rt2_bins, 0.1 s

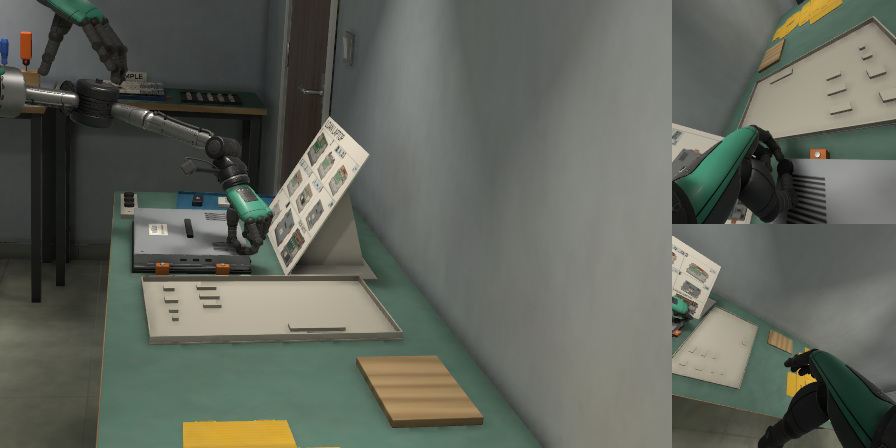R 438 -196 443, 0 0 -100, 100 0 0, 96, tips 15 -12 123, 21 106 124, 4 106 125, -13 107 122, -28 104 102. L 645 223 40, 0 1 -100, -73 68 1, 10, tips 18 -30 107, 18 -64 108, 7 -45 62, -10 -42 56, -22 -42 51. Base. Camera 907 -1664 658, -4 96 -27, 99 6 8

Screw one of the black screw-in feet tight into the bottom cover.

0 128 128 128 128 128 128 0 128 128 128 128 128 128 128 128 128 128 128 128 128 128 128 128 128 128 129 128 92 255 128 128 128 128 128 128 128 128 128 128 128 128 128 128 128 128 128 128
